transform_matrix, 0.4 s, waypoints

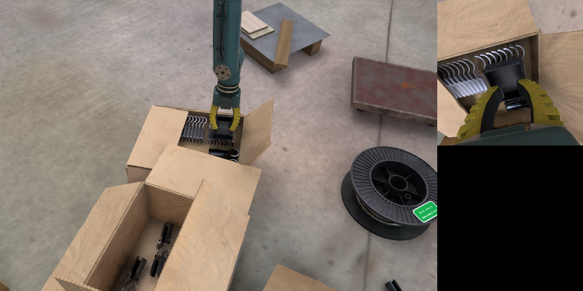R 21 46 173, 18 14 -97, -64 77 0, 33. Base. Camera 634 552 1030, -49 -41 -77, -70 72 6
matrix: -0.751 -0.636 0.176 0.021 -0.621 0.771 0.141 0.046 -0.225 -0.003 -0.974 0.173; gripper: 0.033
base: 0.000 0.000 0.000

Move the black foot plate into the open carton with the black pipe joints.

matrix: -0.751 -0.637 0.176 0.021 -0.621 0.771 0.141 0.046 -0.225 -0.003 -0.974 0.166; gripper: 0.040
